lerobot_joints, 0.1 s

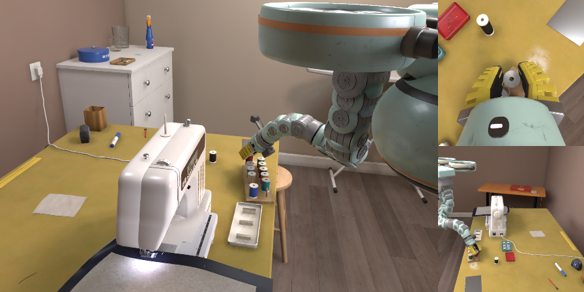R joints -5 2 28 26 -129 21 10, 679 -52 74, 66 9 -75, 13 -99 0, 25. Torso joints 585. Camera -242 750 639, 74 -54 -41, -57 -82 3
{"j1.pos": -5.1, "j2.pos": 2.3, "j3.pos": 28.0, "j4.pos": 26.0, "j5.pos": -128.8, "j6.pos": 21.2, "j7.pos": 10.3, "grip.pos": 29, "t1.pos": 585.3}

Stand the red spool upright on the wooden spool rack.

{"j1.pos": -5.9, "j2.pos": 2.2, "j3.pos": 27.9, "j4.pos": 25.7, "j5.pos": -129.2, "j6.pos": 20.9, "j7.pos": 10.1, "grip.pos": 22, "t1.pos": 585.3}
